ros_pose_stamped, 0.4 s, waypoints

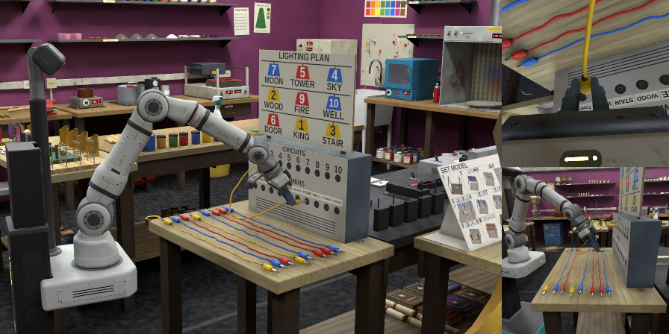R 702 -132 996, 57 1 -82, 2 100 3, 16. Base. Camera -300 -2013 1587, 40 89 -22, 91 -41 0
pose: {position: {x: 0.7022, y: -0.1322, z: 0.9956}, orientation: {x: 0.016, y: 0.955, z: 0.011, w: 0.296}}
gripper: {position: 0.0163}
base: {forward: 0.0000, left: 0.0000, turn_left: 0.000}

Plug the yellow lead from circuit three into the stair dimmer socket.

pose: {position: {x: 0.7193, y: -0.0803, z: 0.9785}, orientation: {x: -0.093, y: 0.952, z: 0.029, w: 0.291}}
gripper: {position: 0.0000}
base: {forward: 0.0002, left: 0.0000, turn_left: 0.000}
